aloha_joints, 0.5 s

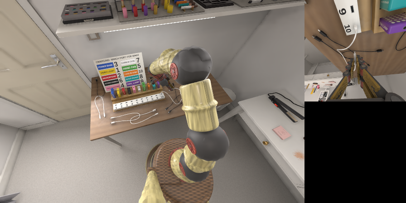R joints -19 19 26 92 -40 59 128, 592 32 124, 6 -56 -83, 99 11 0, 6. Torso joints 133. Base. Camera 45 194 828, 51 0 -86, 1 -100 0
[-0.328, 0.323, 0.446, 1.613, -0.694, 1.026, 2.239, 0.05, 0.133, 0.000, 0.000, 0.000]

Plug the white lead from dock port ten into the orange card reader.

[-0.423, 0.384, 0.500, 1.664, -0.899, 0.945, 2.391, 0.00, 0.133, 0.000, 0.000, 0.000]
